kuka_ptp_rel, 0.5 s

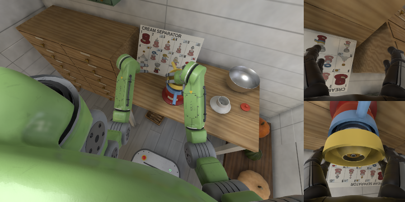R joints -30 6 33 91 137 116 56, 570 63 179, 54 22 -81, -39 92 -1, 125, tips 19 -72 147, 18 69 147, -18 69 147, -18 -71 146. L joints 15 -8 34 97 26 -100 -52, 575 357 132, 58 26 -77, -40 92 0, 126, tips 19 83 141, 18 -83 141, -18 -83 141, -18 83 141. Torso joints 667. Base. Camera 93 27 735, 44 19 -88, 40 -92 0

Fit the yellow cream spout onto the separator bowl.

R: PTP_REL {A1 -0.04, A2 -0.72, A3 -2.60, A4 -0.02, A5 2.48, A6 -4.80, A7 2.77}
R: GRIP(110.2)
